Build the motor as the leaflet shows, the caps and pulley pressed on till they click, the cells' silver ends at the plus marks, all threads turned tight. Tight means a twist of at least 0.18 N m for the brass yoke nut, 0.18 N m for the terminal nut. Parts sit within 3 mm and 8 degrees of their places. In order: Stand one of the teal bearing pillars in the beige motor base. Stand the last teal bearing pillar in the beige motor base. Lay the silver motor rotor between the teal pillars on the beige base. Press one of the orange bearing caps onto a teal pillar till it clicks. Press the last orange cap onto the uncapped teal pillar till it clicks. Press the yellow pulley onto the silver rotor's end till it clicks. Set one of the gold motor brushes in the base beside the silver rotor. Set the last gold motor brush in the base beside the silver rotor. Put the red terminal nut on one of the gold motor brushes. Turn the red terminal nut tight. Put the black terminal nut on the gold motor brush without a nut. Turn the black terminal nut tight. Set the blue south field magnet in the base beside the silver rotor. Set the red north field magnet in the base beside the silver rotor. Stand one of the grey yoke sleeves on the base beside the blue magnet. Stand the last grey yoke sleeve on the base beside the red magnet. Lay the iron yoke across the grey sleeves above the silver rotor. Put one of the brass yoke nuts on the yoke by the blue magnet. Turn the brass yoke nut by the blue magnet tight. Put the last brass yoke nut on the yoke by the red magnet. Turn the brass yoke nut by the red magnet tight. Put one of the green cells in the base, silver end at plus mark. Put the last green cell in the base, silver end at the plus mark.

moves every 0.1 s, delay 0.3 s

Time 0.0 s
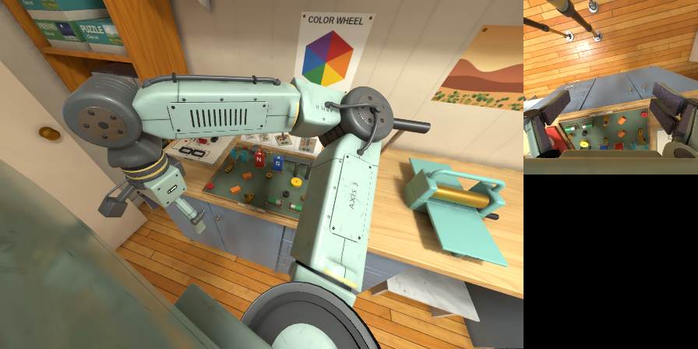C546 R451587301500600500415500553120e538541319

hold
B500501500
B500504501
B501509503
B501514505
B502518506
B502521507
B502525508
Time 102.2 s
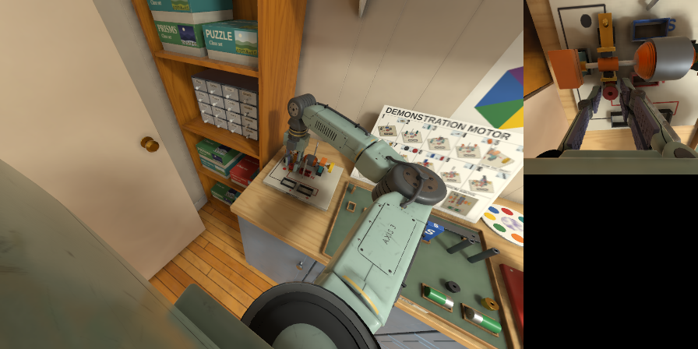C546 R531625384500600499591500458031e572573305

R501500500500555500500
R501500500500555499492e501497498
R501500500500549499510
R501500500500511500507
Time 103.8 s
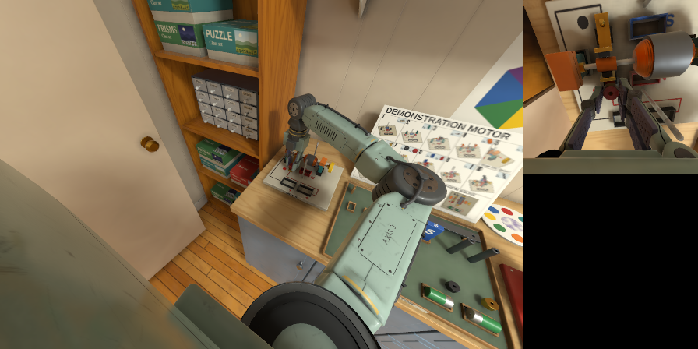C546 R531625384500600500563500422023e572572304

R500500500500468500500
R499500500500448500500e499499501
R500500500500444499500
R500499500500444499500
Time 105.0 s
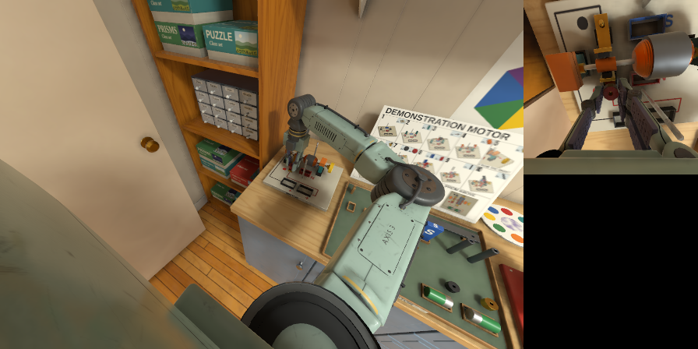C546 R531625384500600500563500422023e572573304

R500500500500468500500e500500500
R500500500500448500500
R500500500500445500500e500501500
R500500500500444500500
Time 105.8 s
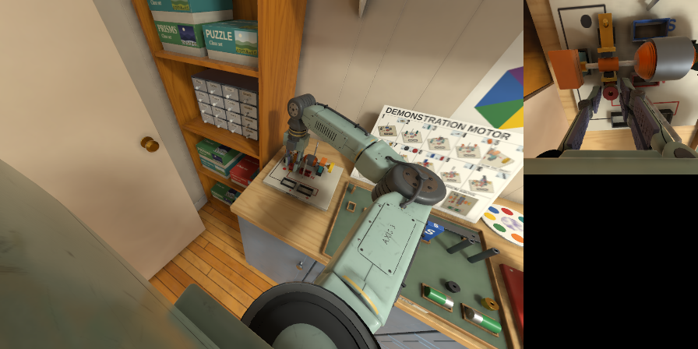C546 R531625384500600500593500464027e572574304

R501499499500555500500
R501499499500556500492e500495500
R501499499500548500510
R500499499500509500507
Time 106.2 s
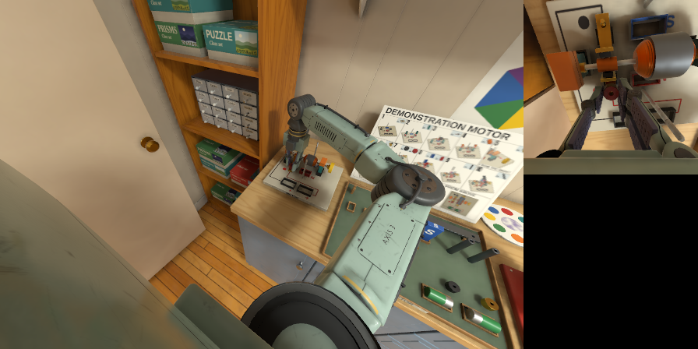C546 R531625384500600500555500416023e572573304

R500499499500469500500e500500500
R500500500500448500500
R500500500500446500500e499503502
R500501500500445500500e499501502
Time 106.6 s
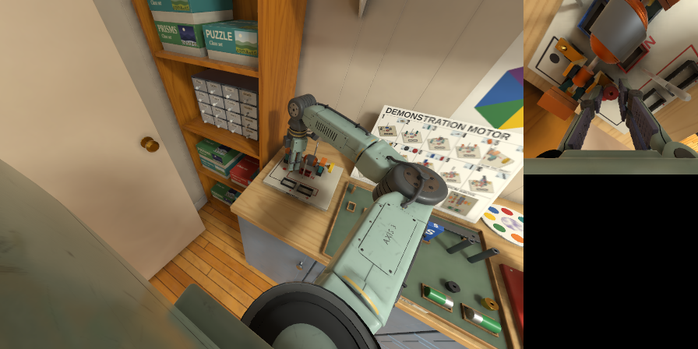C546 R531625384500600500532500405031e572572304

R500500500500451500484
R500500500500491500500
R500500500500533500500e500499500
R501500500500552500500
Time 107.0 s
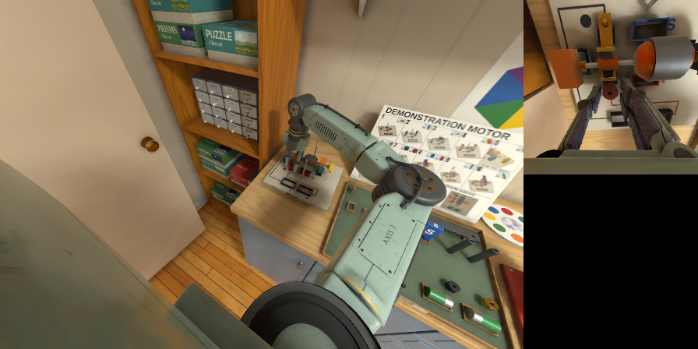C546 R531625384500600500593500464027e572573304

R501500500500556500500e500497500
R501500500500556500492
R501500500500552500500e500497500
R501500500499533500500
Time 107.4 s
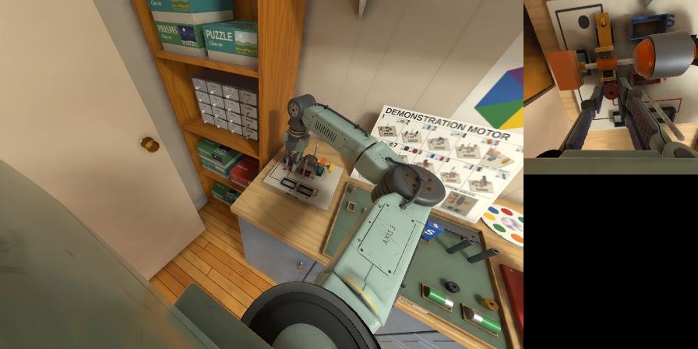C546 R530625384500600500563500422023e572573304

hold
R501500499500502500500
hold
hold
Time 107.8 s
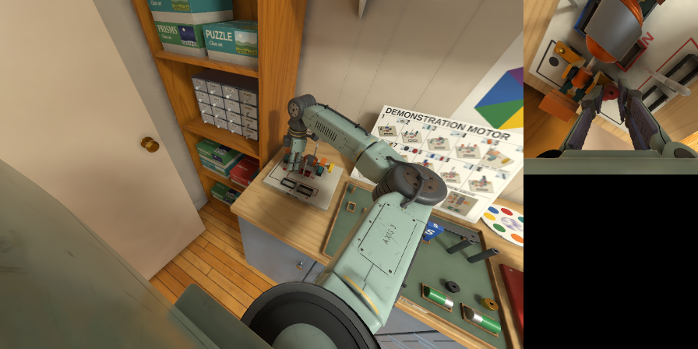C546 R531625384499600500508500400023e572572304

R501500499500477500510
R501500499500453499507e500501500
R501500500500444499500
R500500500500445500500e499498501
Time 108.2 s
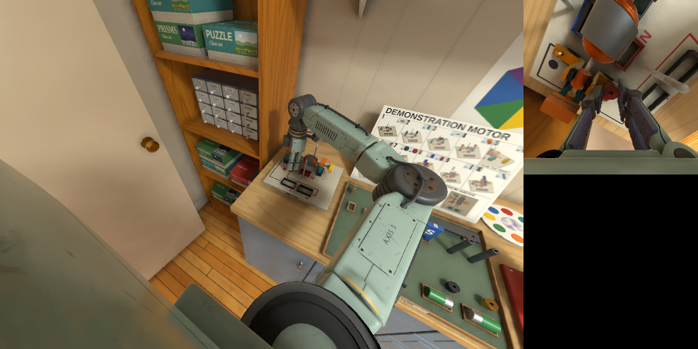C546 R531625384499600500520500402023e572573304

R499500500500445500500
R500499500500451500487
R500500500500491500500e500499500
R500500500500533500500
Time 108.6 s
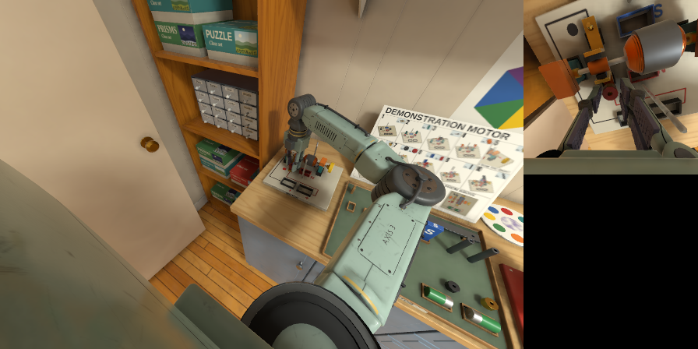C546 R531624384500600500586499449030e572572304

R501500500500553500500
R501500500500556500500e500498500
R501500500500555500492
R501500500500549500510e500497500
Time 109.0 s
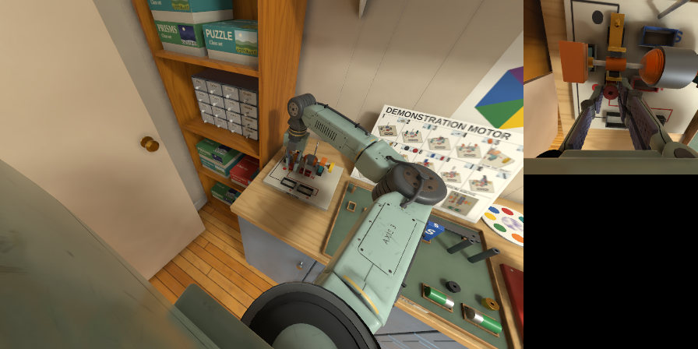C546 R531625384500600500577500437024e572573304

R501500500500510500507
R501500500500468500500e500499500
R500500500500449500500
R499500500500444500500
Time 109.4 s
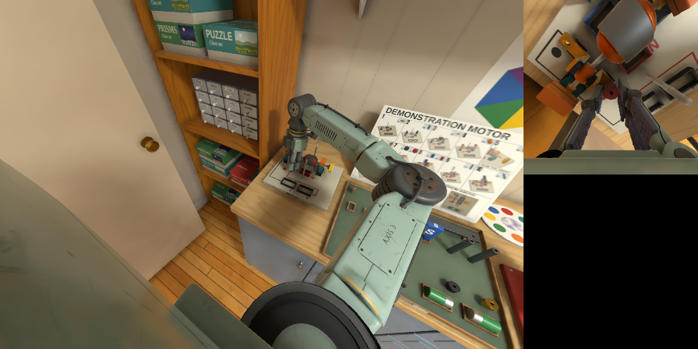C546 R531625384500600500524500403030e572572304

R499501500500445500500e500501500
R500500500500451500487
R500499500500491500500
R500500500500532500500e500500500
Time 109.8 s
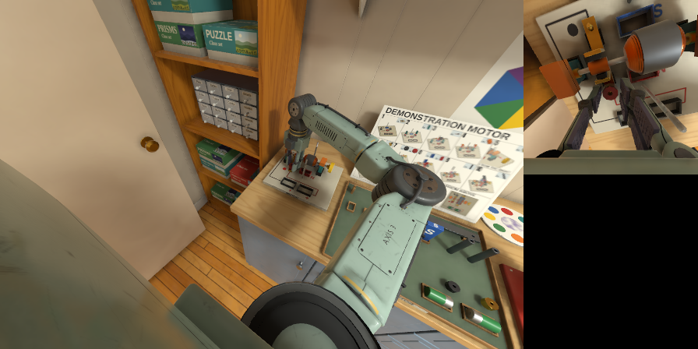C546 R531625384500600500586500449030e572573304

R501500500500552500500
R501500500500555500500e500497500
R500500500500556500492
R500500500500548500510e500497500
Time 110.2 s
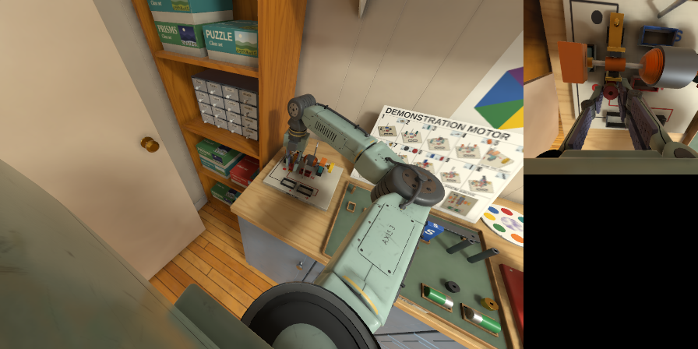C546 R531625384500600500571500429023e572573304

R500500500500509500507
R500500500500468500500e500500500
R500501500500448500500
R500500500500445500500e499499501
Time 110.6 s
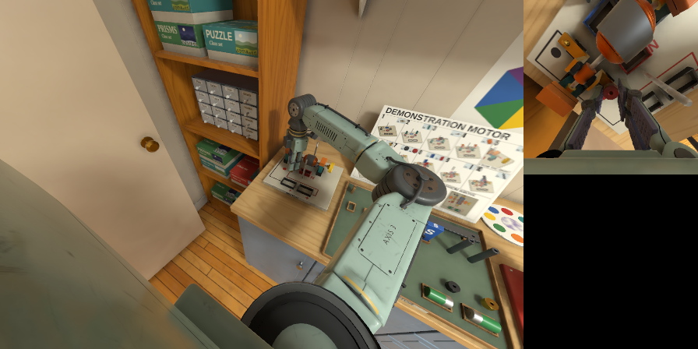C546 R531625384500600500523500403028e572573304

R500500500500445500500
R500499500500452500487
R500500500500492500500e500500500
R500500500500533500500
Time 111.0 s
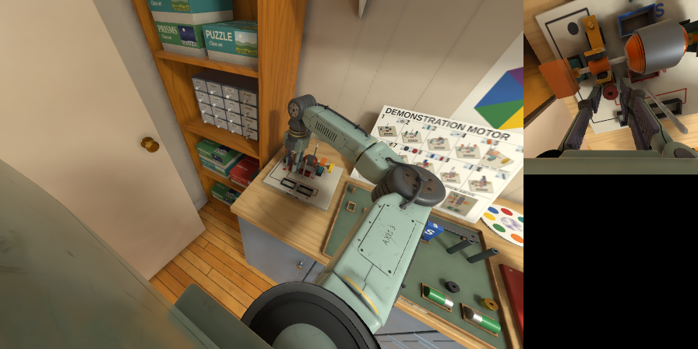C546 R531625384500600500581500441030e572572304

R501500500500553499500e501497498
R501500500500556500500
R501500500500555500492e500497500
R501500500500548500510
